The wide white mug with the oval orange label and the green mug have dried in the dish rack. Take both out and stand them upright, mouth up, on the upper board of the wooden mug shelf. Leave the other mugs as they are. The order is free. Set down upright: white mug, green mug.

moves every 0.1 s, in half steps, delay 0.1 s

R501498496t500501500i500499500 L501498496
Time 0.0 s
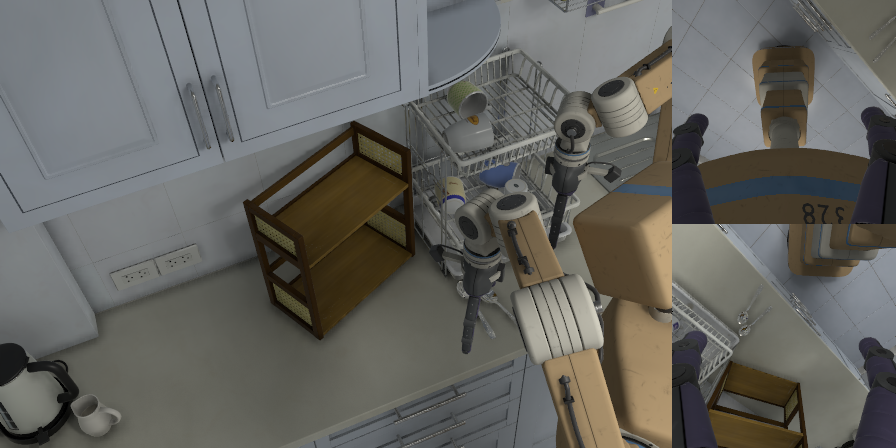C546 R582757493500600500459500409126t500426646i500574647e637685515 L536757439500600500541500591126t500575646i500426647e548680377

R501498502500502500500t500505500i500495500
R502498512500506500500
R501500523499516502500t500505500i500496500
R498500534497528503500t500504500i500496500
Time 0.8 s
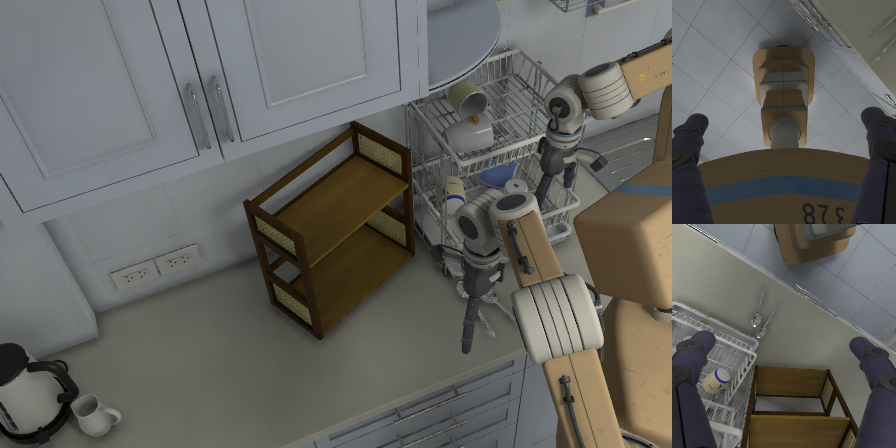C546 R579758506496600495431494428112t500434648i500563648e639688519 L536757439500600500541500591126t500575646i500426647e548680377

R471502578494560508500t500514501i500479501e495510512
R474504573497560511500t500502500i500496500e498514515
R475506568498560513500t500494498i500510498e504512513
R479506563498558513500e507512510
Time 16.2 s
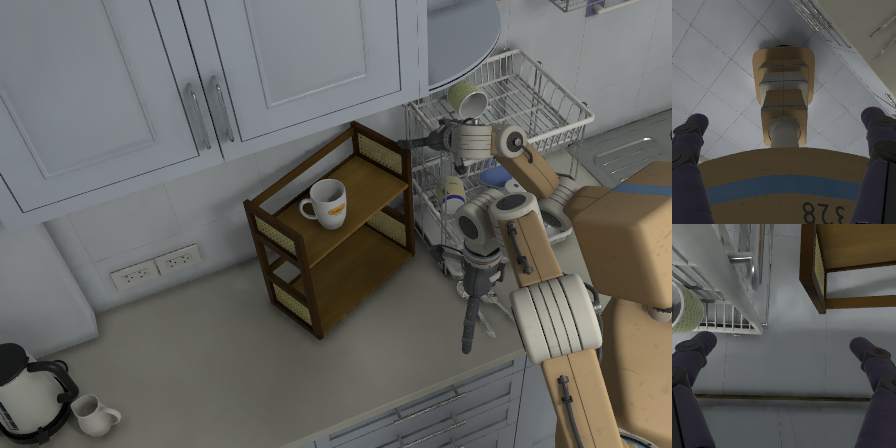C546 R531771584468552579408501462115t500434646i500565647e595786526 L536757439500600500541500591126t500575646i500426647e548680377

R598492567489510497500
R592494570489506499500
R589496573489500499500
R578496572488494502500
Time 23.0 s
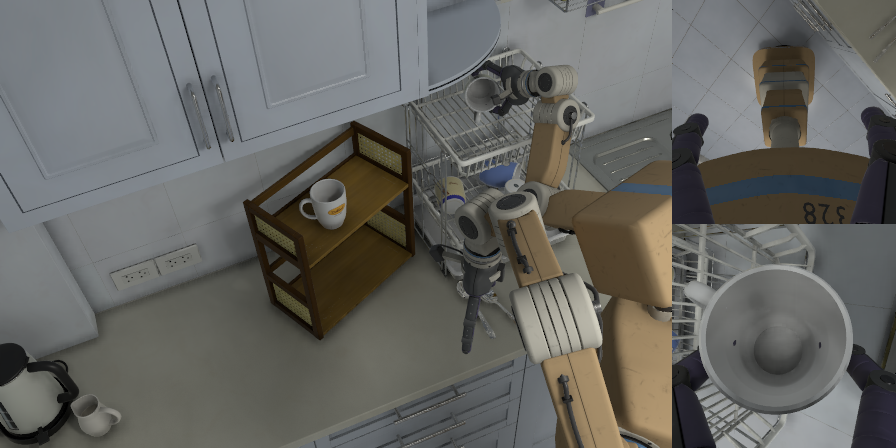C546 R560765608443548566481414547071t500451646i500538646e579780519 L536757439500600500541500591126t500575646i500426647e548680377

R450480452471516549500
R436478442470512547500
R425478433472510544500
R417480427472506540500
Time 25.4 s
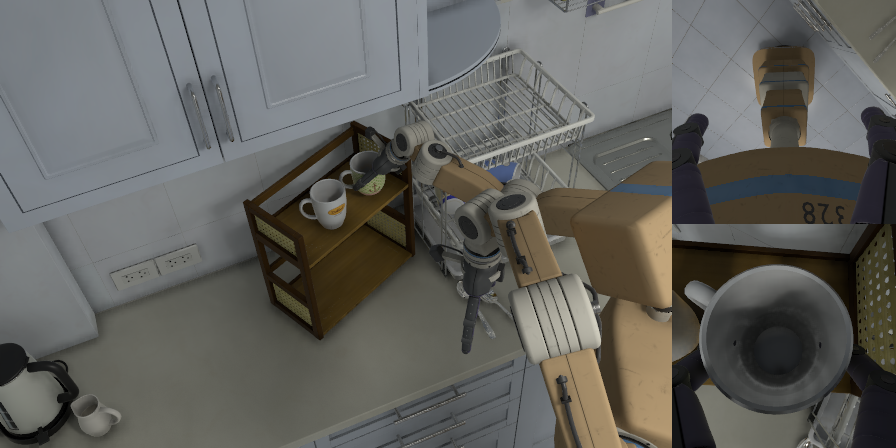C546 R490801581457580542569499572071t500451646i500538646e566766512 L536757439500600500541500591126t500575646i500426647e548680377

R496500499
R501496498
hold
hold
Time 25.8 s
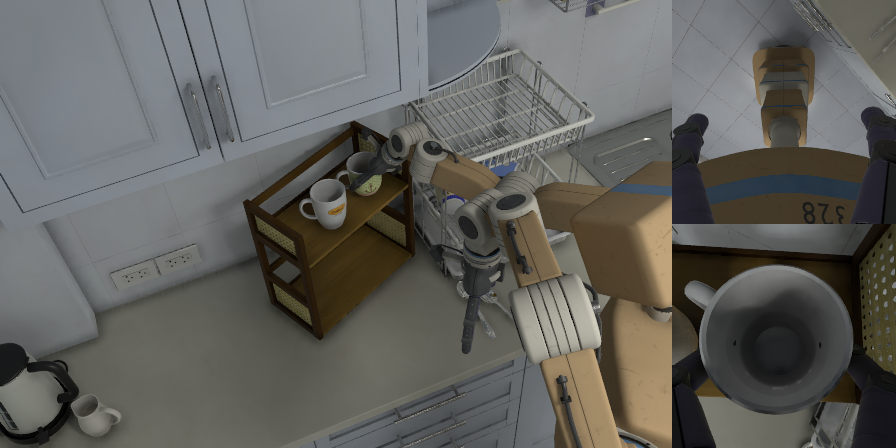C546 R489803582456579542569499572071t500451646i500538646e565764513 L536757439500600500541500591126t500575646i500426647e548680377

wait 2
R504494493
hold
R504494493
hold
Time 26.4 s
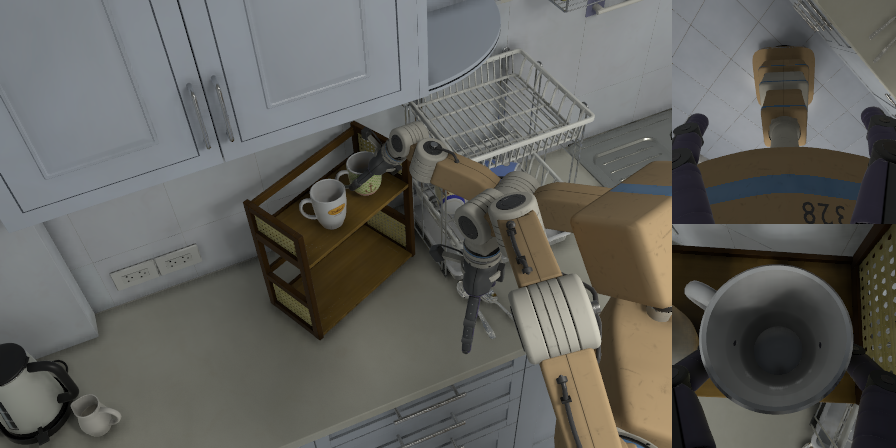C546 R489803582456579542569499572071t500451646i500538646e565764512 L536757439500600500541500591126t500575646i500426647e548680377

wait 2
R505502494
R505512494
R505516494
R505514494
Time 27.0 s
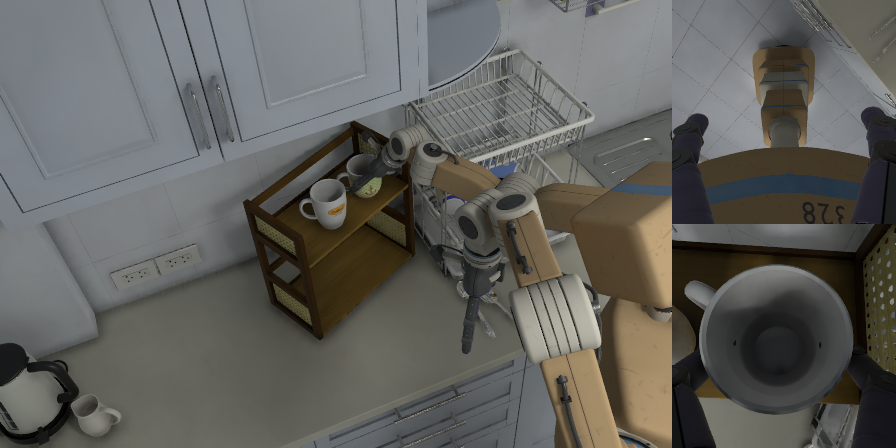C546 R489805582456579542569500572071t500451646i500538646e565765512 L536757439500600500541500591126t500575646i500426647e548680377

R505510494
R505506494
R506504494
hold
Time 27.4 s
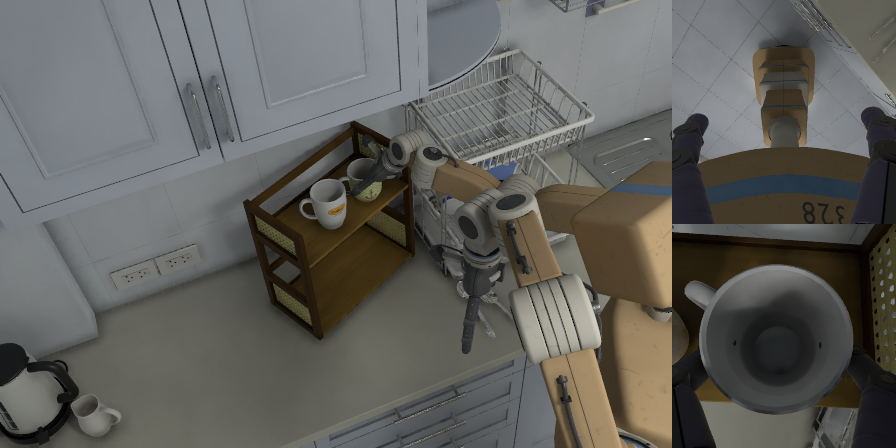C546 R489808582456579542569499572071t500451646i500538646e566766512 L536757439500600500541500591126t500575646i500426647e548680377

R505498494
hold
hold
Rt500521499i500470493
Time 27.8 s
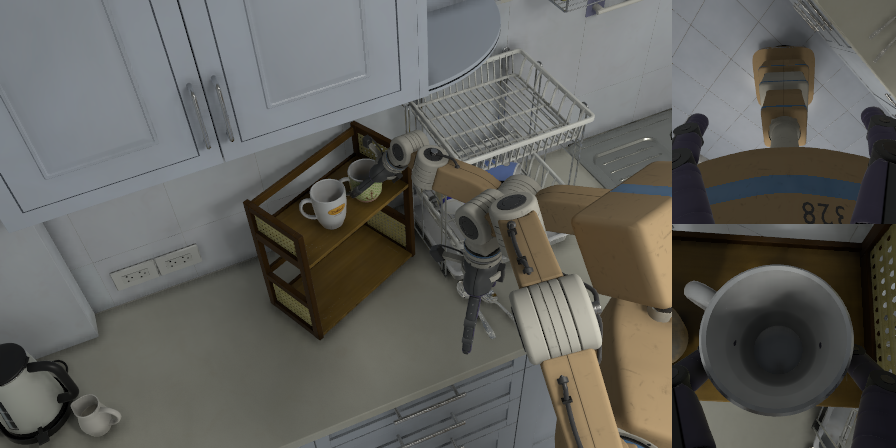C546 R489808582456579542569500572072t500450646i500539646e566766512 L536757439500600500541500591126t500575646i500426647e548680377

Rt500507500i500490499
R505496494t500499500i500501500
R505494494t500497500i500503500
Rt500495500i500505500
R505492494t500485500i500521500
R505492494t500482500i500527500
R505492494t500491500i500521500
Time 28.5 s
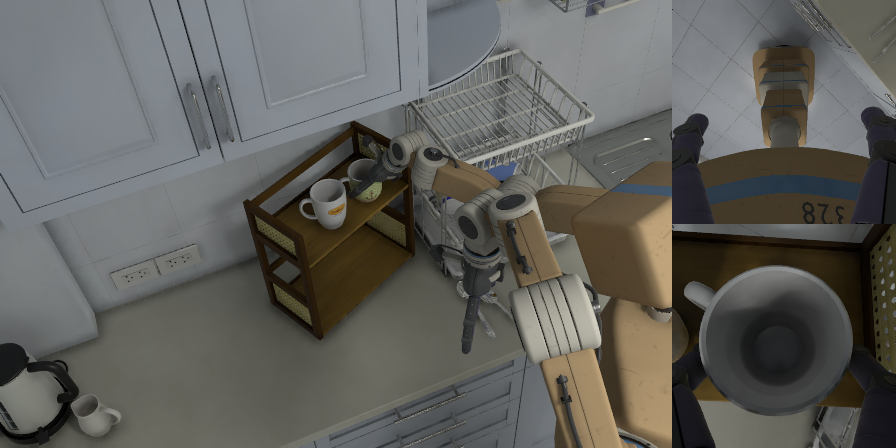C546 R489808582456579542569500572094t500440646i500551647e566766512 L536757440500600500541500591126t500575646i500426647e548680377

R506488494t500497500
R510486491i500502500
R512482486
R516478483
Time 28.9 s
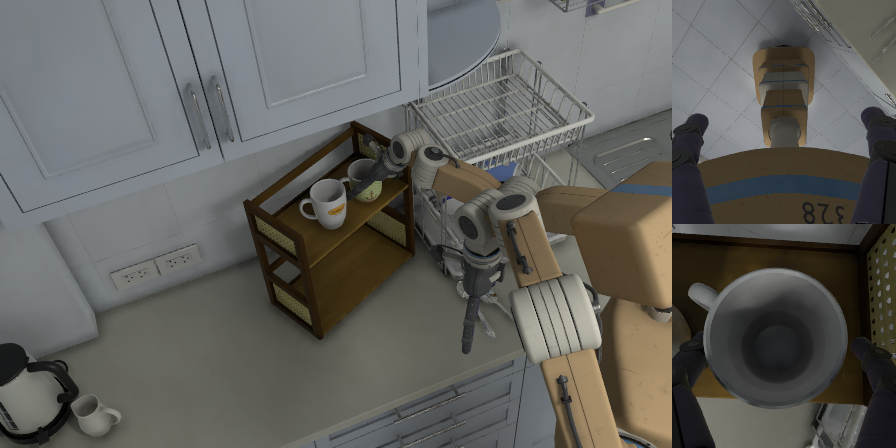C546 R490807581456579542569500572116t500433646i500566647e566767512 L536757439500600500541500591126t500575646i500426647e548680377

R520474477
R523470472
R529464466498498499500
R536462460498496499500
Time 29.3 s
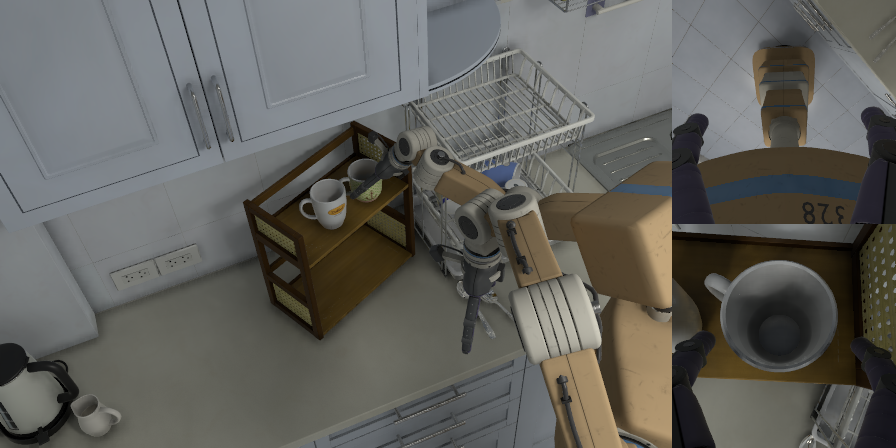C546 R494801576456579542569500573117t500433646i500566647e568775510 L536757439500600500541500591126t500575646i500426647e548680377

R541462456
R545460455501498502500
R545460457
R546462459499498502500
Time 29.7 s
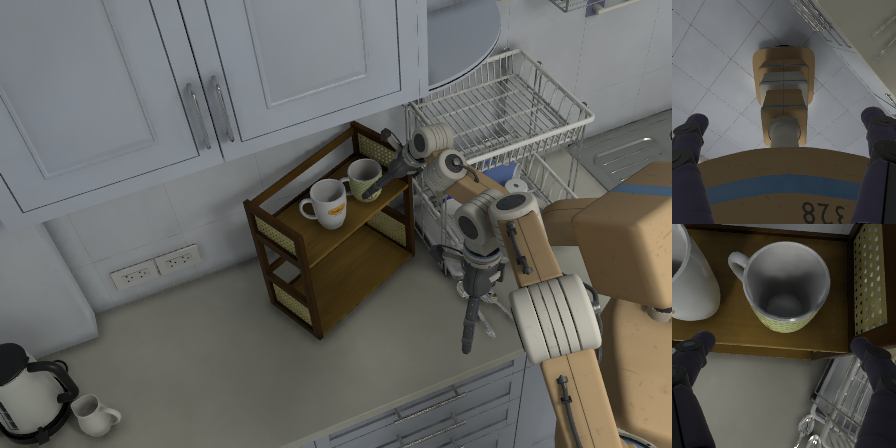C546 R502793568454579541567501574117t500433646i500566647e575783512 L536757439500600500541500591126t500575646i500426647e548680377

R543466462499500502500
R538470466499500502500
R531472470e521508513
R524478476500500500500
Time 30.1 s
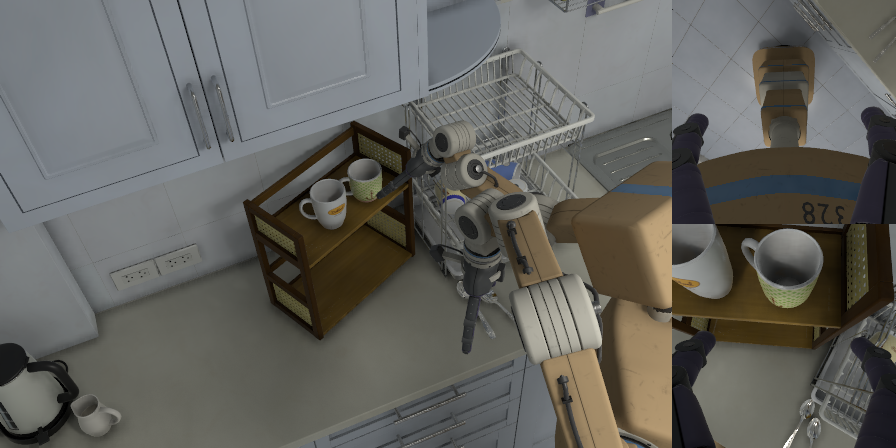C546 R510787560452578540567502575117t500433646i500566647e581786516 L536757439500600500541500591126t500575646i500426647e548680377

R514484485
hold
hold
hold
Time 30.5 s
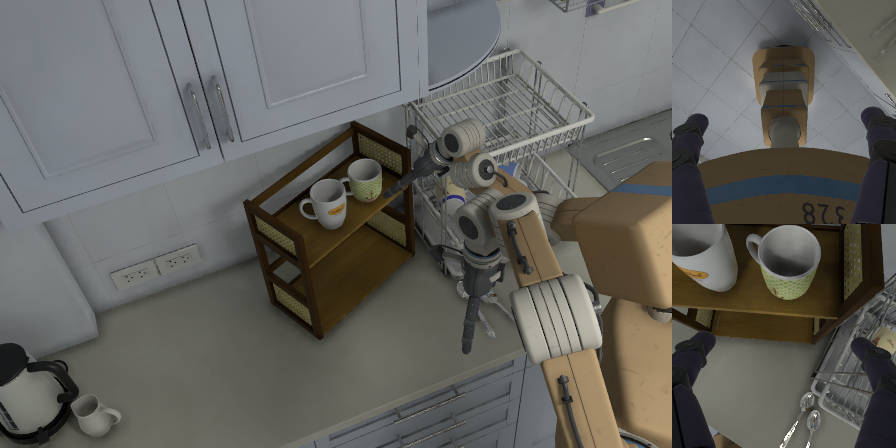C546 R512785558452578540567502575117t500433646i500566647e582786517 L536757439500600500541500591126t500575646i500426647e548680377

hold
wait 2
R499496498
hold
hold
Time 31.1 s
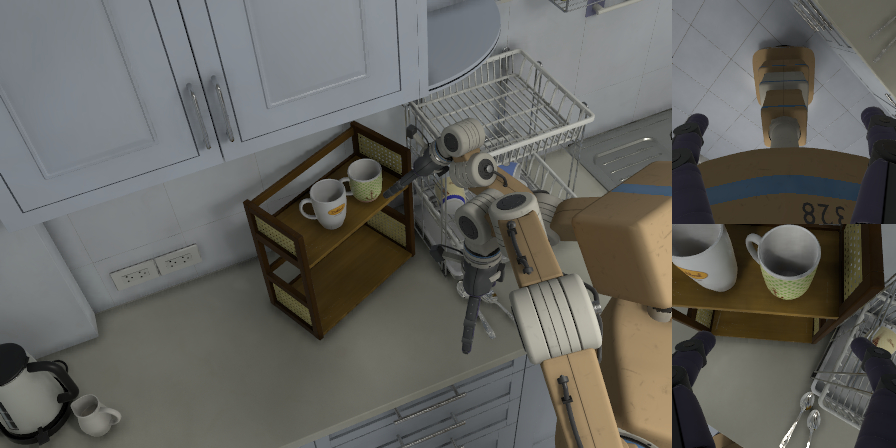C546 R512785558452578540567502575117t500433646i500566647e582786517 L536757439500600500541500591126t500575646i500426647e548680377

hold
hold
hold
hold
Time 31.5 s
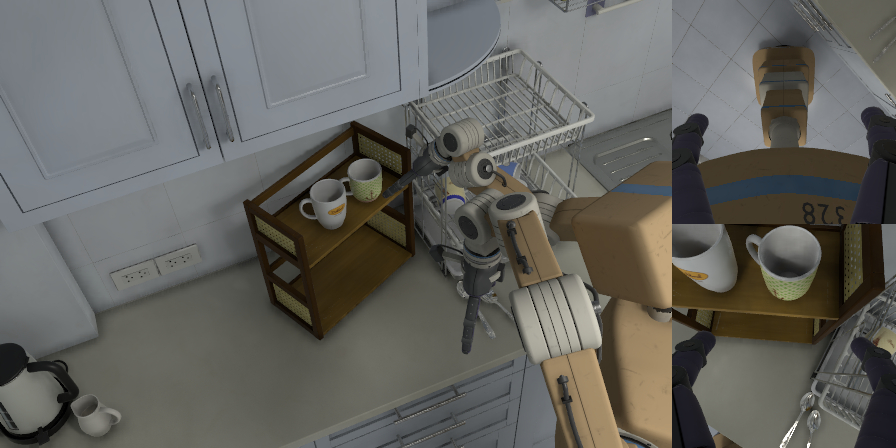C546 R512785558452578540567502575117t500433646i500566647e582786517 L536757439500600500541500591126t500575646i500426647e548680377

hold
hold
hold
hold
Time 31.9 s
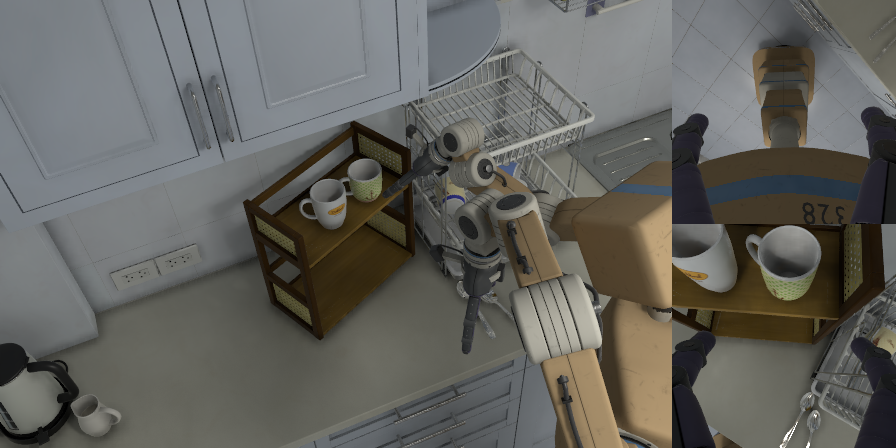C546 R512785558452578540567502575117t500433646i500566647e582786517 L536757439500600500541500591126t500575646i500426647e548680377

done
